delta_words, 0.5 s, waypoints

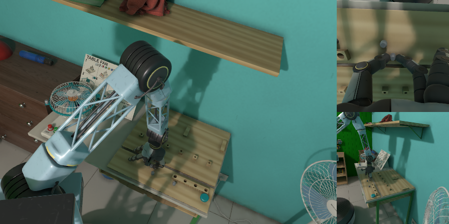R 69 1119 692, -1 100 0, -92 -1 40, 13, tips 0 -19 176, 30 115 165, 0 17 178, -30 119 162. Camera 1151, 10 71 70, 99 -14 0

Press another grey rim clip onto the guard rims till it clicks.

R left 25 up 46 away 24 cw 3 close 13t500509497i500493505m500485494r500485510
